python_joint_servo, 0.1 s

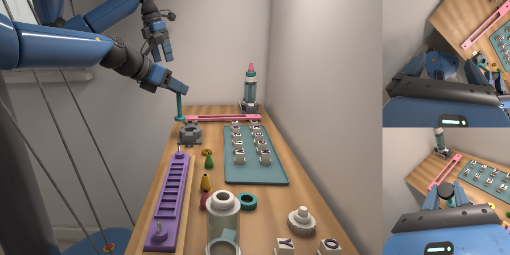R joints -39 -30 111 -38 -31 -134, 385 -56 152, 81 26 -53, 30 -95 0, 37. L joints -6 -8 126 3 -107 -162, 401 171 218, 18 -6 -98, 18 -98 10, 94. Torso joints 845. Base. Camera 170 -747 312, 31 88 -37, 93 -35 -5
right.servo_j([-0.689, -0.516, 1.937, -0.659, -0.543, -2.341])
right.gripper.move(0.037)
left.servo_j([-0.107, -0.145, 2.192, 0.047, -1.861, -2.826])
left.gripper.move(0.094)
torso.move(0.845)
base.move(0.000, 0.000, 0.000)

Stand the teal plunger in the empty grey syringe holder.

right.servo_j([-0.637, -0.492, 1.899, -0.733, -0.567, -2.243])
right.gripper.move(0.031)
